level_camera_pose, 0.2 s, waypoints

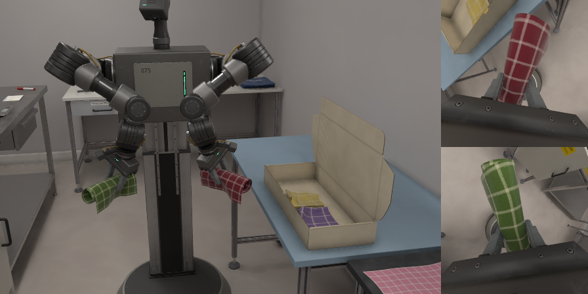R -353 600 1331, -37 90 23, -73 -44 52, 45. L -1 600 1381, 29 90 33, -52 44 -73, 45. Base. Camera 776, 0 34 94, 100 1 0
R412650583463590523427456552045 L500650595529590533448544427045 B500500500

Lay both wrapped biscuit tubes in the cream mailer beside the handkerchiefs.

R412650583463590523427456552040 L500650595529590533448544427040 B506500500
